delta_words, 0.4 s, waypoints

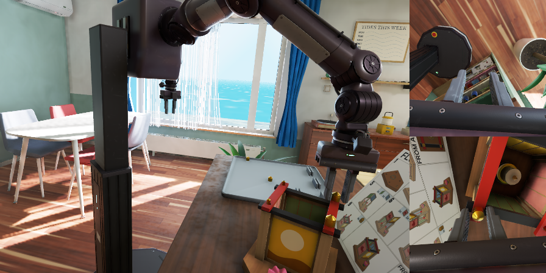R 325 246 491, 0 100 0, -97 0 22, 26. L -184 204 1313, 0 100 0, 77 0 64, 36. Base. Camera 422, 2 25 97, 100 -7 0

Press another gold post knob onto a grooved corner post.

R up 9 tipaway 0 open 3 L right 0 tipaway 0 B500500500
